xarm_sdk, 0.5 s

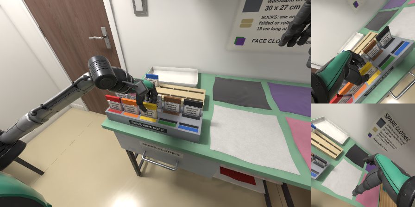R 511 -145 1129, 0 0 -100, 100 0 0, 96, tips 15 -12 123, 21 106 124, 4 106 125, -13 107 122, -28 104 102. L 491 195 916, 7 -4 -100, -95 29 -7, 31, tips 15 -24 124, 21 -70 125, 4 -70 125, -13 -70 121, -28 -72 109. Base. Head 20 30. Camera 176 31 1231, 69 30 -66, 33 -94 -7
right.set_servo_cartesian([511.2, -144.9, 1129.4, -180.0, 0.0, 90.0])
right.set_gripper_position(850)
right.move_thumb(14.9, -12.0, 123.1)
right.move_index(21.1, 105.6, 124.2)
right.move_middle(3.9, 106.3, 125.3)
right.move_ring(-12.6, 106.7, 121.6)
right.move_little(-28.2, 104.3, 102.2)
left.set_servo_cartesian([491.4, 195.1, 916.0, -175.7, -1.2, -107.2])
left.set_gripper_position(278)
left.move_thumb(15.0, -23.6, 124.3)
left.move_index(21.0, -70.1, 125.1)
left.move_middle(4.0, -69.9, 125.2)
left.move_ring(-12.7, -70.3, 121.3)
left.move_little(-27.6, -72.0, 109.1)
base.move(0.0, 0.0, 0.0)
head.move(20.0, 29.9)

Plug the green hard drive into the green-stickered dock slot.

left.set_servo_cartesian([507.8, 209.1, 957.2, -175.6, -0.5, -105.9])
left.set_gripper_position(281)
left.move_thumb(15.6, -23.4, 124.3)
left.move_index(21.8, -70.5, 125.1)
left.move_middle(4.0, -69.4, 125.2)
left.move_ring(-12.7, -70.2, 121.1)
base.move(-0.1, -0.1, 0.0)
